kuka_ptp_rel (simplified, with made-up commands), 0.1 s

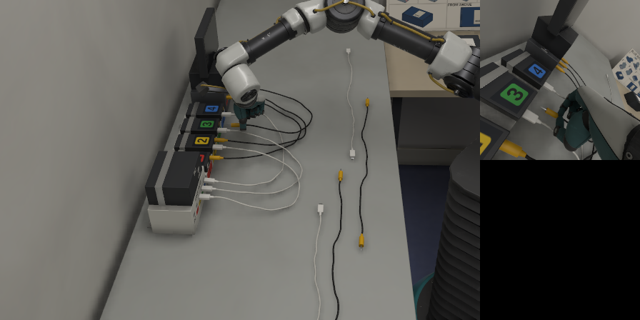R joints -23 121 65 -81 88 -55, 390 -630 888, 3 -2 -100, -77 -64 -1, 0, tips 17 38 107, 19 52 108, 7 44 68, -10 42 60, -22 40 55. Torso joints 193. Base. Camera 1246 391 1815, -50 -61 -62, -73 68 -8

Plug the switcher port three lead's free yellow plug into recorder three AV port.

; hold
